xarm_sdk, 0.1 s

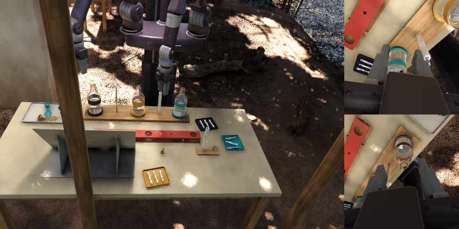R 324 -436 331, 0 1 -100, -69 -73 -1, 55. L 357 -10 244, 0 -1 -100, -87 -50 0, 40. Base. Camera 1590 -136 1071, -77 12 -62, 7 99 10
right.set_servo_cartesian([323.7, -436.1, 330.7, -179.5, 0.2, -43.3])
right.set_gripper_position(495)
left.set_servo_cartesian([356.7, -9.9, 243.8, 179.9, -0.4, -60.0])
left.set_gripper_position(363)
base.move(0.0, 0.0, 0.0)

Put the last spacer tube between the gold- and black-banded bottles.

right.set_servo_cartesian([324.6, -436.6, 330.1, -179.6, 0.1, -43.3])
left.set_servo_cartesian([357.4, -10.1, 243.5, 179.8, -0.3, -60.0])
base.move(-0.2, -47.1, 0.0)
